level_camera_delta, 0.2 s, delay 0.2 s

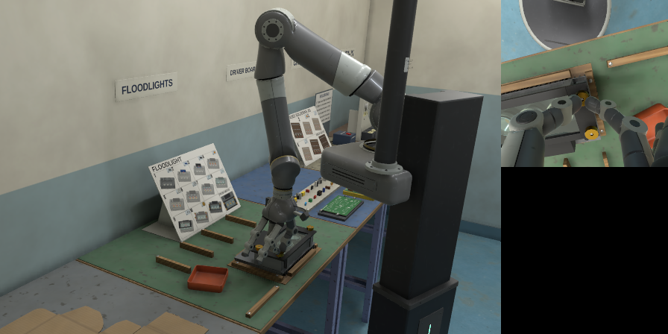R 121 719 1417, 1 100 0, -73 0 -69, 4, tips 0 -16 174, 30 120 161, 0 11 177, -30 120 161. Base. Camera 830, 1 31 95, 100 -4 0

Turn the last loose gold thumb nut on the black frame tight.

R500501503501605500496t500505498i500491507m500488495r500490507 B500500500
